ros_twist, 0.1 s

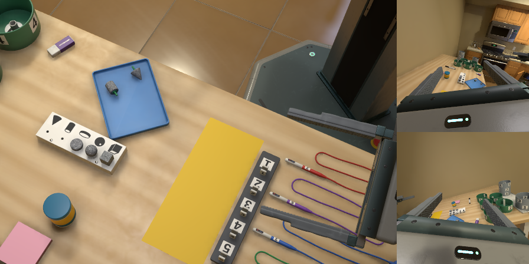R 559 -296 1145, 79 60 -8, 52 -74 -42, 128. L 561 379 1131, 69 -72 -7, -66 -67 35, 128. Camera 799 570 1770, -22 -40 -89, -89 45 1

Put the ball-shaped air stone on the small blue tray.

right_twist: {linear: {x: 0.000, y: 0.000, z: 0.000}, angular: {x: 0.00, y: 0.00, z: 0.00}}
right_gripper: {position: 0.128}
left_twist: {linear: {x: 0.044, y: -0.058, z: -0.030}, angular: {x: 0.13, y: 0.00, z: -0.04}}
left_gripper: {position: 0.128}
